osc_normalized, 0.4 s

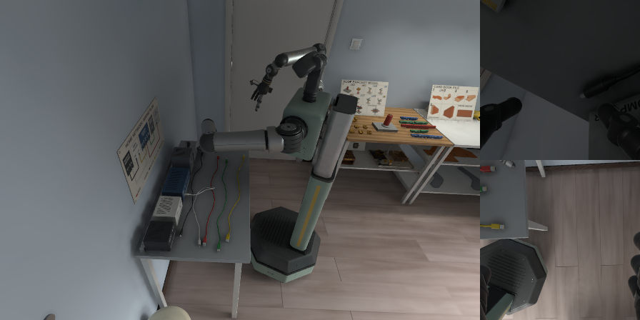R 412 -277 309, 30 13 -95, 43 -91 0, 126, tips 0 -75 145, 23 74 147, 0 74 147, -23 74 147. L 641 -2 39, 36 -35 -87, 54 84 -11, 69, tips 0 44 143, 23 -101 131, 0 -43 145, -23 -103 129. Base. Camera -70 1124 1016, 29 -72 -63, -91 -41 5

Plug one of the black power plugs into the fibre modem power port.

[0.000, 0.000, 0.000, 0.000, 0.000, 0.000, -1.00, 0.000, 0.000, 0.000, 0.000, 0.000, 0.000, 0.000, 0.000, 0.000, 0.000, 0.000, 0.000, -0.001, 0.012, -0.043, 0.002, 0.002, -0.014, -0.10, 0.000, 0.000, 0.000, 0.000, 0.000, 0.000, 0.000, 0.000, 0.000, 0.000, 0.000, 0.000, 0.000, 0.000, 0.000]
